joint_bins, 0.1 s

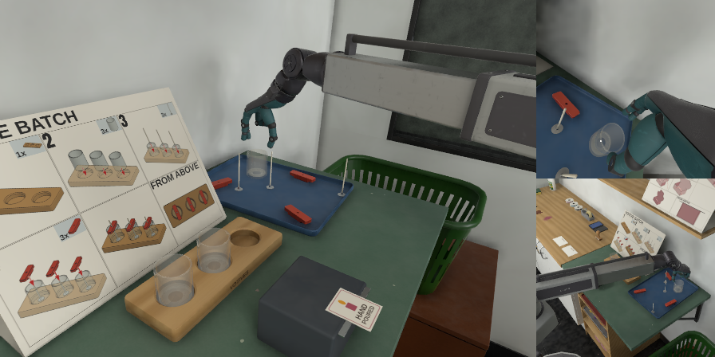R joints 41 90 272 9 -54 -15, 724 -529 109, 0 0 -100, 88 -48 -1, 68, tips 15 6 122, 24 89 123, 6 89 123, -8 31 78, -18 32 71. Torso joints 709. Camera 544 349 426, 15 -89 -43, -98 -19 5

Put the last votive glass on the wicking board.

128 127 127 129 130 126 185 128 129 128 128 127 128 128 128 128 128 128 128 128 128 128 128
